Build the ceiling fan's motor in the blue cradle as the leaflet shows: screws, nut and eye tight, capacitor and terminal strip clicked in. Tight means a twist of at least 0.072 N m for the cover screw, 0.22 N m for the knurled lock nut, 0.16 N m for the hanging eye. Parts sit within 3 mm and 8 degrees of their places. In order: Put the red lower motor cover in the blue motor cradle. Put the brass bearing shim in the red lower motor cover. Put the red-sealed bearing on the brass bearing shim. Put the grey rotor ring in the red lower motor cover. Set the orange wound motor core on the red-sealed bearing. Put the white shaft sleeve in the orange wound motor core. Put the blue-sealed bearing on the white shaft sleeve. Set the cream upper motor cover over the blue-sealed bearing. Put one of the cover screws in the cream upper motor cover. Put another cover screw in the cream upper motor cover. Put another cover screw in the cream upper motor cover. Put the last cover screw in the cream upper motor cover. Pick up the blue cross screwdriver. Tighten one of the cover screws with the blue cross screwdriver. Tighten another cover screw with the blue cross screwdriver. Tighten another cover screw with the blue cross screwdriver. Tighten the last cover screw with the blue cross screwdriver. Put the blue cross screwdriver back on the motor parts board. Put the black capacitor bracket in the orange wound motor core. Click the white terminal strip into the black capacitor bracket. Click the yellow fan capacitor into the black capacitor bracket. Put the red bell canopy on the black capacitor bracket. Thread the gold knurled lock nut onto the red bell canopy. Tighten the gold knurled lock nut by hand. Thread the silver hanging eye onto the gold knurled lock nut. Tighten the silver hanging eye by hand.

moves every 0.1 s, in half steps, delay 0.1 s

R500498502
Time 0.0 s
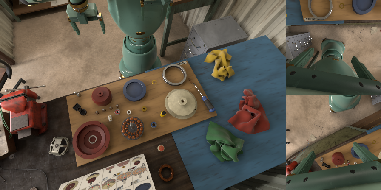C568 R440629387500600501600500507110e378598414 L518626409501600500400501492110e589571417

R500494502 L500494502
R500480504e500476510 L500480504e498480510
R500462504498500500500e501454518 L500462506498500500500e497454524
R500448506e503442520 L500450506e495436534
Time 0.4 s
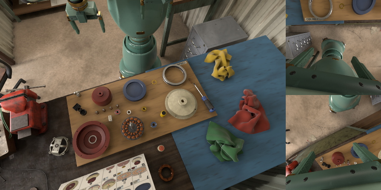C568 R440626387500600501600500507110e378596415 L518623409501600500400501493110e589569418

R500444504e505440518 L500446506e493434534
R500448500e505442516 L500448500e493440530
R500456498e504448514 L500454498e495448522
R500458500e504450514 L500456500e495450520
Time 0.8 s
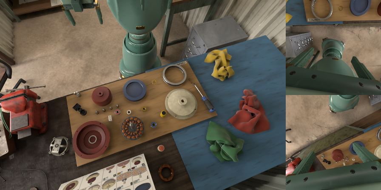C568 R440615388500600500600500507110e379584419 L518612409501600500400501492110e588556425

R500458502e504450512 L500458500e495452518
R502458500e504452512 L500460500e495454516
R502470498e502458510 L500470498e494458510
R500486498502500500500e502470506 Le496472506
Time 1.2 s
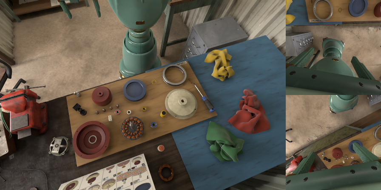C568 R440606388500600500600500507110e380573421 L518604409501600500400501492110e587546428

R500496498 L500496498502500500500
hold
hold
hold
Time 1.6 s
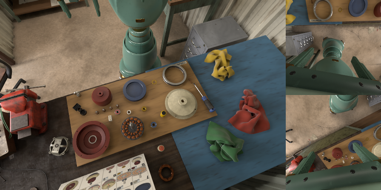C568 R440606387500600501600500507110e381569422 L518603408501600501400501492110e586542429

hold
B501499501
B504495503
B508491507
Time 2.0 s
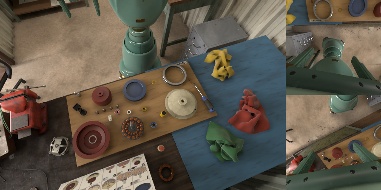C568 R440605386500600501600500508110e380569421 L518603408501600501400501492110e586542429

B511487510
B514483513
B518480515
B521477518
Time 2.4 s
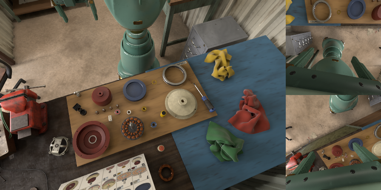C568 R438605379500600501599500511110e378569414 L515603404501600501401501489110e583542427

B523474520
B525472522
B527470523
B527469523
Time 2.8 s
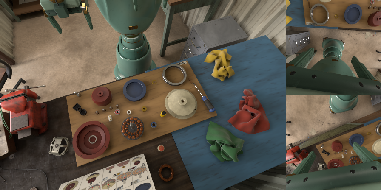C568 R434605365500600501599500517110e373569397 L510603394501600501401501483110e577542421

B528468524
B528469524
B528470524
B526471523
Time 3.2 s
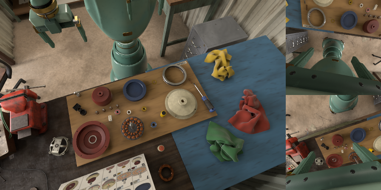C568 R431605348500600501597500523110e367569376 L504603382501600501403501476110e570542414

B525472521
B523474519
B520477517
B516481515
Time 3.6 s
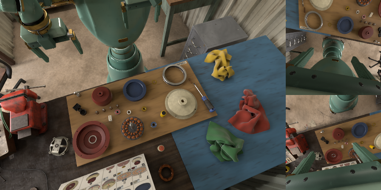C568 R430605333500600501596500529110e364569356 L500603372501600501404501470110e564542408

B513484512
B510489509
B507493506
hold
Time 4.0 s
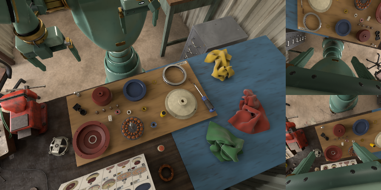C568 R429605326500600501595500532110e363569345 L499603366501600501406501467110e561542404

hold
hold
hold
hold
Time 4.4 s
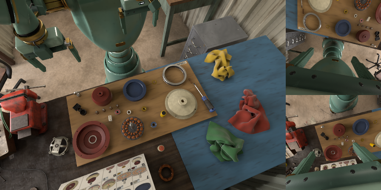C568 R430605326500600501595500533110e363569344 L499603366500600501406501467110e560542403

hold
hold
L518500503
L542500505
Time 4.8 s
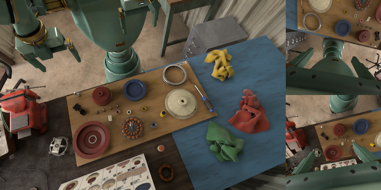C568 R430605325500600501595500533110e363569344 L499603366501600501406501467110e560542403

L572500508
L592498509
L602498511
L608498510
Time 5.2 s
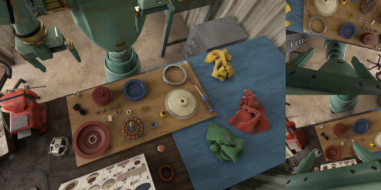C568 R430605325500600501595500533110e363569344 L515603367500600501406500467110e570546410

L608500510
L610500510
L610498510
L606498510
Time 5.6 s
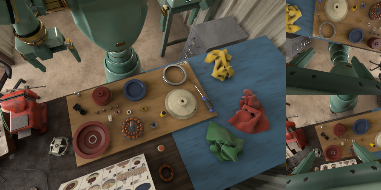C568 R430605325500600501595500533110e363569344 L538603369499600501405500467110e583554423

L602500509
L592500509
L568498506
L544498504
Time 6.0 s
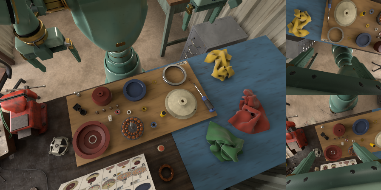C568 R430605325500600501595500533110e363569344 L558603371499600501405499467110e590562433

L520498501
hold
hold
hold
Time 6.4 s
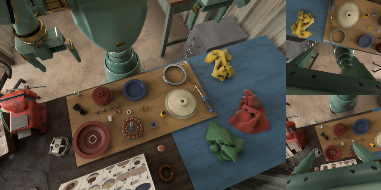C568 R430605325500600501595500533110e363569344 L562603371500600501405500467110e591564435

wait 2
R500500502
R504502504502500498500
R510504506504500494500
R516508509506500490500e498504500
R520510513510500488500e498504500
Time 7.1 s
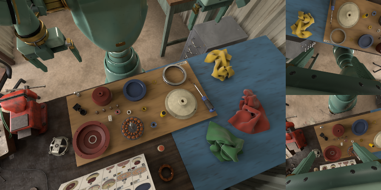C568 R431606326502600502594498533110e363570343 L562603371500600501405500467110e591564435

R529512517514500486500e496508498
R535512521515502481500e498512496
R541510527517504477500e496512498
R549506532523508471500e494516498 L500500502
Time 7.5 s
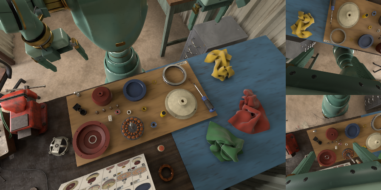C568 R437609329512599511594485531110e363571343 L562603371500600501405500467110e591564435

R555504536527512469500e494522496
R561496540533514465500e492520498
R565488542539518463500e492522498
R569476542545524462500e492522498
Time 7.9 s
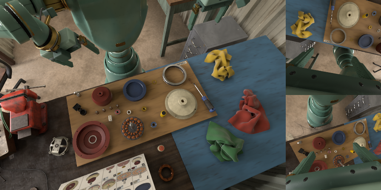C568 R448609336534590526590460519110e362575342 L562603371500600501405500467110e591564435

R573464538551532460500e492526498
R573450530557538460500e490526500
R571440516565542462500e490528498
R568432498573546463500e488526500
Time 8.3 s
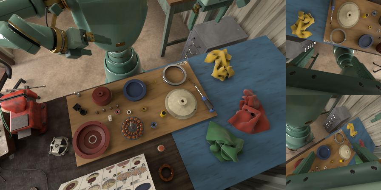C568 R464603343564564542575437483110e361579342 L562603371500600501405500467110e591564435

R561430476581552465500e492528500
R552432452587558469500e490530502
R540442427593560475500e490532502
R527456403597562479500e486530504
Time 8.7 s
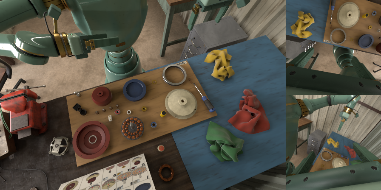C568 R477589339590521537543449426110e359585342 L562603371500600501405500467110e591564435

R512482384603564482500e488532504
R498512372606566488500e486530506
R482544369608568492500
R468576373608568496500
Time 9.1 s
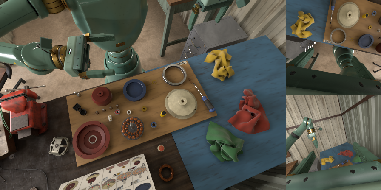C568 R479586312599495491492523403110e357592343 L562603371500600501405500467110e591564435

R454602385606568500500e490524506
R443620404604566504500e494524504
R431632426600566509500e494520504
R426630448594564511500e496514502
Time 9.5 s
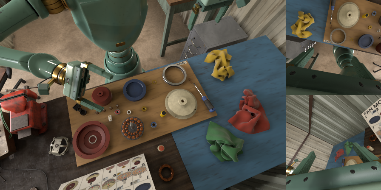C568 R471604292587515453460576449110e356595344 L562603371500600501405500467110e591564435

R425622473588562513500e504510498
R424612495581558515500e502508498
R426598511575554517500e504506496
R427586525569552518500e510506494
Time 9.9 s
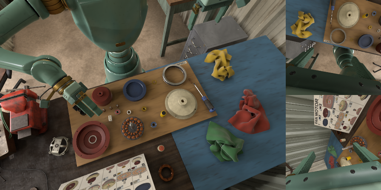C568 R455630285560555442448582524110e355598344 L562603371500600501405500467110e591564435

R433570536563548520500e508504494
R437556544557542522500e512502492
R442544548551536522500e508502494
R448534548545530520500e510502494
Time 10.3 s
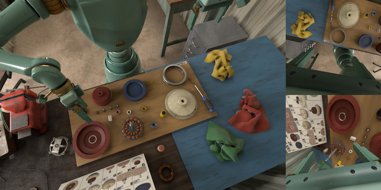C568 R439647294530587462458548577110e357599343 L562603371500600501405500467110e591564435

R454526548539526521500e508504494
R458516545535522521500e508502494
R463510539531516519500e508502494
R469504535525512517500e510502494
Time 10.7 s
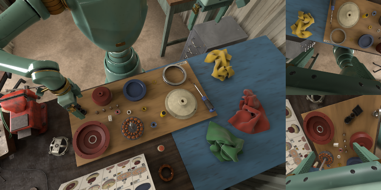C568 R431651302514597481468523592110e357600342 L562603371500600501405500467110e591564435

R473502531521510515500e506502496
R479500525516508511500e502500498
R483500519512506510500e502500498
R488498512508504508500e502502498
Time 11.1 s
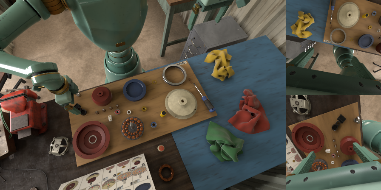C568 R425652309504600496474505596110e358600342 L562603371500600501405500467110e591564435

R492498508506502504500
hold
hold
R500500498500500502495
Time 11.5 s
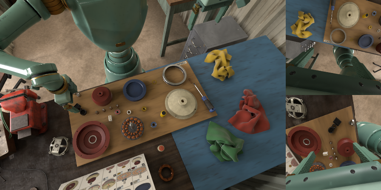C568 R424652311501600500476500597110e358600341 L562603371500600501405500467110e591564435

R506508486
R511520470500500500489
R516536445
R522546429498500500489
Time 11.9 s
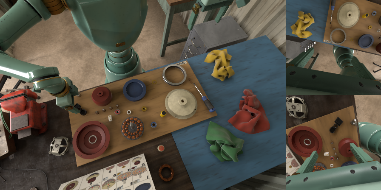C568 R425654307500600500476499597094e361601340 L562603371500600501405500467110e591564435

R523554419
R525554415498500500488
R525554413
R527556413498502500489
